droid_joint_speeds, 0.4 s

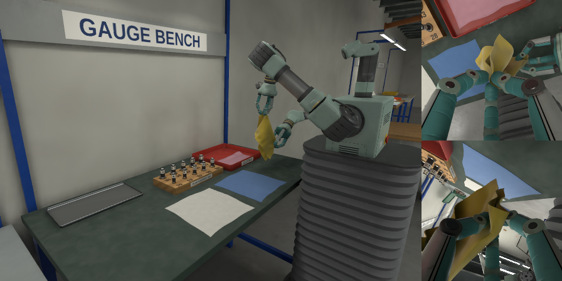R joints 75 53 -85 121 -79 41 38, 414 -42 999, 0 86 -51, -100 0 -1, 4, tips 0 -7 146, 8 7 147, -9 7 147. L joints 132 15 -106 99 -89 95 -34, 457 21 1177, 18 0 -98, 14 -99 3, 5, tips 0 8 146, 9 -7 147, -10 -6 147. Torso joints 373. Base. Camera -192 1156 1372, 64 -72 -26, -75 -67 0

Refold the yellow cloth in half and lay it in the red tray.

[0.24, -0.03, -0.14, 0.03, -0.25, 0.21, 0.24, 1.00, 0.000, 0.000, 0.000, 0.000, 0.000, 0.000, 0.000, 0.000, 0.000, -0.03, 0.06, -0.03, 0.08, -0.02, -0.03, 0.41, 1.00, 0.000, 0.000, 0.000, 0.000, 0.000, 0.000, 0.000, 0.000, 0.000, 0.000, 0.000, 0.000, 0.000]
